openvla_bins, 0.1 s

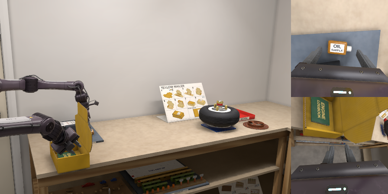R -323 235 1299, 24 48 84, 70 -69 19, 30. L -373 199 1869, 19 94 27, 28 22 -94, 100. Base. Camera 664, 1 -98 -22

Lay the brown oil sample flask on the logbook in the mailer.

128 128 128 128 128 128 70 130 135 129 128 128 128 231 128 128 128
